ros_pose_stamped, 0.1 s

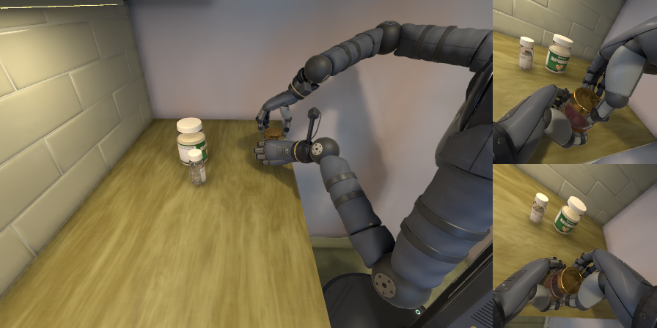R 537 117 103, 0 1 -100, 89 46 0, 54, tips 14 13 124, 20 82 125, 5 81 125, -13 75 122, -27 77 109. L 536 119 44, 64 -57 -52, -67 -75 0, 63, tips 14 -8 124, 21 -86 126, 4 -87 125, -13 -85 122, -28 -83 109. Camera 113 664 450, 58 -58 -57, -70 -71 1
right_pose: {position: {x: 0.5367, y: 0.1172, z: 0.1031}, orientation: {x: -0.519, y: -0.854, z: -0.002, w: 0.002}}
right_gripper: {position: 0.0538}
right_thumb: {thumb_x: 0.0145, thumb_y: 0.0125, thumb_z: 0.1244}
right_index: {index_x: 0.0205, index_y: 0.0819, index_z: 0.1255}
right_middle: {middle_x: 0.0047, middle_y: 0.0806, middle_z: 0.1253}
right_ring: {ring_x: -0.0125, ring_y: 0.0748, ring_z: 0.1217}
right_little: {little_x: -0.0273, little_y: 0.0768, little_z: 0.1094}
left_pose: {position: {x: 0.5358, y: 0.1190, z: 0.0444}, orientation: {x: 0.814, y: -0.310, z: 0.459, w: 0.175}}
left_gripper: {position: 0.0635}
left_thumb: {thumb_x: 0.0141, thumb_y: -0.0080, thumb_z: 0.1243}
left_index: {index_x: 0.0208, index_y: -0.0861, index_z: 0.1256}
left_middle: {middle_x: 0.0043, middle_y: -0.0869, middle_z: 0.1254}
left_ring: {ring_x: -0.0129, ring_y: -0.0855, ring_z: 0.1217}
left_little: {little_x: -0.0277, little_y: -0.0826, little_z: 0.1091}

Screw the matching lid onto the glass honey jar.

right_pose: {position: {x: 0.5376, y: 0.1189, z: 0.1010}, orientation: {x: -0.712, y: -0.702, z: 0.000, w: -0.002}}
right_gripper: {position: 0.0387}
right_thumb: {thumb_x: 0.0148, thumb_y: 0.0262, thumb_z: 0.1232}
right_index: {index_x: 0.0198, index_y: 0.0747, index_z: 0.1252}
right_middle: {middle_x: 0.0045, middle_y: 0.0760, middle_z: 0.1242}
right_ring: {ring_x: -0.0126, ring_y: 0.0747, ring_z: 0.1217}
right_little: {little_x: -0.0272, little_y: 0.0767, little_z: 0.1094}
left_pose: {position: {x: 0.5363, y: 0.1197, z: 0.0438}, orientation: {x: 0.814, y: -0.310, z: 0.459, w: 0.176}}
left_gripper: {position: 0.0486}
left_thumb: {thumb_x: 0.0161, thumb_y: -0.0385, thumb_z: 0.1198}
left_index: {index_x: 0.0204, index_y: -0.0696, index_z: 0.1246}
left_middle: {middle_x: 0.0042, middle_y: -0.0784, middle_z: 0.1244}
left_ring: {ring_x: -0.0127, ring_y: -0.0826, ring_z: 0.1216}
